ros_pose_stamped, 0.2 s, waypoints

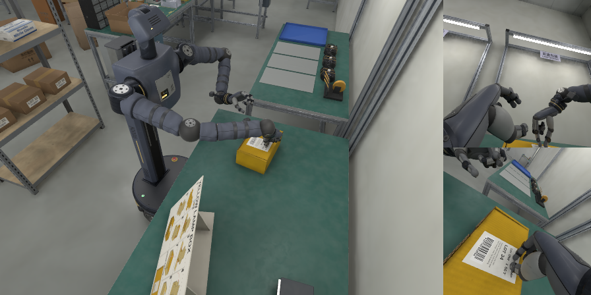R 651 65 913, 0 1 -100, 11 99 1, 0, tips 15 37 124, 16 57 126, 6 44 74, -10 40 66, -22 39 59. L 480 175 1004, 79 -59 -15, -45 -40 -80, 42, tips 15 -19 124, 23 -75 125, 7 -75 125, -10 -41 66, -21 -39 60. Base. Camera 833 -823 1797, -30 62 -72, 89 46 2
right_pose: {position: {x: 0.6512, y: 0.0655, z: 0.9128}, orientation: {x: -0.056, y: -0.998, z: -0.007, w: 0.001}}
right_gripper: {position: 0.0000}
right_thumb: {thumb_x: 0.0149, thumb_y: 0.0369, thumb_z: 0.1244}
right_index: {index_x: 0.0159, index_y: 0.0566, index_z: 0.1257}
right_middle: {middle_x: 0.0061, middle_y: 0.0435, middle_z: 0.0738}
right_ring: {ring_x: -0.0099, ring_y: 0.0401, ring_z: 0.0657}
right_little: {little_x: -0.0215, little_y: 0.0394, little_z: 0.0593}
left_pose: {position: {x: 0.4803, y: 0.1755, z: 1.0043}, orientation: {x: -0.532, y: 0.538, z: -0.646, w: 0.096}}
left_gripper: {position: 0.0416}
left_thumb: {thumb_x: 0.0151, thumb_y: -0.0185, thumb_z: 0.1242}
left_index: {index_x: 0.0234, index_y: -0.0755, index_z: 0.1252}
left_middle: {middle_x: 0.0066, middle_y: -0.0748, middle_z: 0.1252}
left_ring: {ring_x: -0.0099, ring_y: -0.0405, ring_z: 0.0657}
left_little: {little_x: -0.0209, little_y: -0.0395, little_z: 0.0595}
base: {forward: 0.0000, left: 0.0000, turn_left: 0.000}

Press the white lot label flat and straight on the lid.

right_pose: {position: {x: 0.6455, y: 0.0571, z: 0.9459}, orientation: {x: -0.056, y: -0.998, z: -0.008, w: 0.000}}
right_gripper: {position: 0.0065}
right_thumb: {thumb_x: 0.0144, thumb_y: 0.0310, thumb_z: 0.1249}
right_index: {index_x: 0.0149, index_y: 0.0615, index_z: 0.1257}
right_ring: {ring_x: -0.0093, ring_y: 0.0402, ring_z: 0.0660}
right_little: {little_x: -0.0213, little_y: 0.0390, little_z: 0.0595}
left_pose: {position: {x: 0.4808, y: 0.1753, z: 1.0044}, orientation: {x: -0.533, y: 0.538, z: -0.646, w: 0.096}}
left_gripper: {position: 0.0418}
left_thumb: {thumb_x: 0.0153, thumb_y: -0.0189, thumb_z: 0.1243}
left_index: {index_x: 0.0234, index_y: -0.0756, index_z: 0.1252}
left_middle: {middle_x: 0.0066, middle_y: -0.0749, middle_z: 0.1251}
left_ring: {ring_x: -0.0099, ring_y: -0.0405, ring_z: 0.0652}
left_little: {little_x: -0.0206, little_y: -0.0395, little_z: 0.0596}
